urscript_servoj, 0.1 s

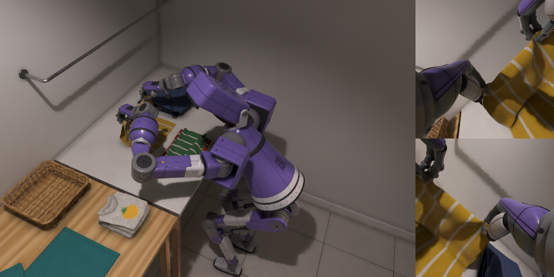R joints 131 42 -83 108 46 -69 59, 645 -96 967, 37 0 -93, 91 21 36, 0, tips 15 47 120, 18 61 125, 4 57 124, -13 54 122. L joints 132 43 -84 110 46 -69 60, 637 97 966, 37 0 -93, -91 21 -36, 0, tips 17 -47 120, 16 -60 125, 4 -57 125, -13 -53 122. Torso joints 270. Base. Camera -191 1063 2032, 27 -67 -69, -90 -42 5
servoj([2.2913, 0.7362, -1.4471, 1.8861, 0.8051, -1.2029, 1.0277]) # right
rq_move(255) # right
set_thumb([0.015, 0.047, 0.120]) # right
set_index([0.018, 0.061, 0.125]) # right
set_middle([0.004, 0.057, 0.124]) # right
set_ring([-0.013, 0.054, 0.122]) # right
servoj([2.3124, 0.7563, -1.4726, 1.9212, 0.8104, -1.1994, 1.0551]) # left
rq_move(255) # left
set_thumb([0.017, -0.047, 0.120]) # left
set_index([0.016, -0.060, 0.125]) # left
set_middle([0.004, -0.057, 0.125]) # left
set_ring([-0.013, -0.053, 0.122]) # left
set_torso([0.270])
set_base([0.000, 0.000, 0.0000])

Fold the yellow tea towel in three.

servoj([2.2737, 0.7546, -1.4485, 1.9264, 0.7759, -1.2058, 1.0558]) # right
set_thumb([0.019, 0.068, 0.109]) # right
set_index([0.020, 0.039, 0.116]) # right
set_middle([0.005, 0.049, 0.120]) # right
servoj([2.2949, 0.7699, -1.4757, 1.9660, 0.7713, -1.2082, 1.0905]) # left
set_thumb([0.019, -0.069, 0.108]) # left
set_index([0.020, -0.038, 0.116]) # left
set_middle([0.005, -0.047, 0.120]) # left
set_ring([-0.013, -0.054, 0.122]) # left
